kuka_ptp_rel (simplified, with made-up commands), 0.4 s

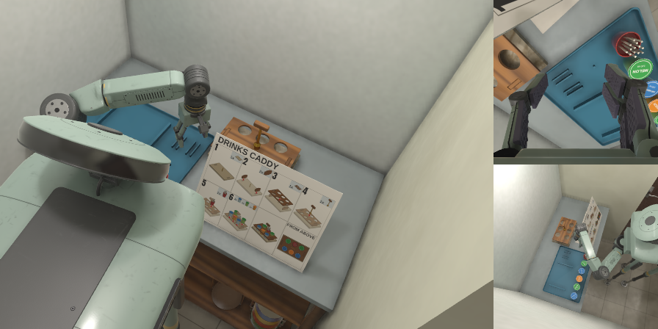R joints -65 110 64 120 64 101 74, 597 1 209, 6 5 -100, -69 73 0, 74. Torso joints 618. Base. Camera -225 -311 1219, 61 9 -79, 30 -94 13

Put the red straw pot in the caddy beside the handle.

PTP_REL {A1 -12.49, A2 -1.47, A3 -0.38, A4 10.97, A5 0.02, A6 -2.99, A7 -13.37}
SET_torso({t1 0.8})
